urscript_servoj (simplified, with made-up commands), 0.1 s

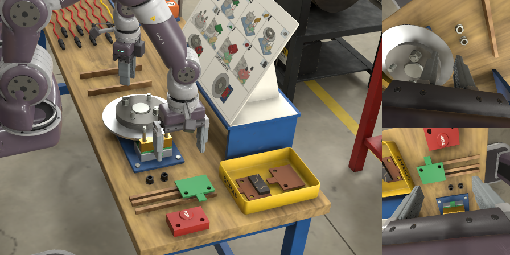R joints 16 6 45 99 0 29 -104, 374 -279 161, 0 0 -100, -100 4 0, 94. L joints -13 17 39 102 1 22 -27, 383 111 125, 0 -1 -100, 64 77 0, 32. Torso joints 751. Base. Camera -112 -1325 1070, 35 72 -59, 91 -40 6
right: servoj([0.2823, 0.1079, 0.7849, 1.7362, 0.0063, 0.5111, -1.8160])
right: rq_move(1)
left: servoj([-0.2315, 0.2894, 0.6825, 1.7837, 0.0160, 0.3825, -0.4736])
left: rq_move(170)
set_torso([0.751])
set_base([0.000, 0.000, 0.0000])

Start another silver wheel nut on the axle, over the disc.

right: servoj([0.2818, 0.1081, 0.7850, 1.7360, 0.0043, 0.5106, -1.8138])
left: servoj([-0.1355, 0.3163, 0.7361, 1.8029, 0.0015, 0.2864, -0.1329])
